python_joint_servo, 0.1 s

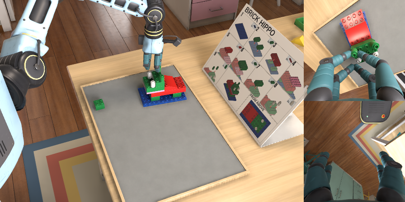R joints -14 133 28 98 132 -92 -66, 412 -322 347, 0 0 -100, 0 100 0, 112, tips 19 -66 131, 19 66 131, -19 66 131, -19 -66 131. L joints 26 119 -57 92 -63 66 -104, 265 628 122, -1 0 -100, 18 -98 0, 9, tips 19 12 129, 19 -13 130, -19 -5 130, -19 4 130. Torso joints 580. Base. Camera 584 -305 913, -23 68 -70, 94 33 0
right.servo_j([-0.245, 2.313, 0.490, 1.703, 2.306, -1.613, -1.146])
right.gripper.move(0.112)
right.move_thumb(0.019, -0.066, 0.131)
right.move_index(0.019, 0.066, 0.131)
right.move_middle(-0.019, 0.066, 0.131)
right.move_ring(-0.019, -0.066, 0.131)
left.servo_j([0.460, 2.078, -0.990, 1.606, -1.100, 1.148, -1.817])
left.gripper.move(0.009)
left.move_thumb(0.019, 0.012, 0.129)
left.move_index(0.019, -0.013, 0.130)
left.move_middle(-0.019, -0.005, 0.130)
left.move_ring(-0.019, 0.004, 0.130)
torso.move(0.580)
base.move(0.000, 0.000, 0.000)

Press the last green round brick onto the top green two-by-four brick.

left.servo_j([0.459, 2.073, -0.992, 1.605, -1.103, 1.143, -1.815])
left.gripper.move(0.000)
left.move_thumb(0.019, -0.009, 0.119)
left.move_index(0.019, 0.020, 0.109)
left.move_middle(-0.019, 0.025, 0.107)
left.move_ring(-0.019, -0.029, 0.105)
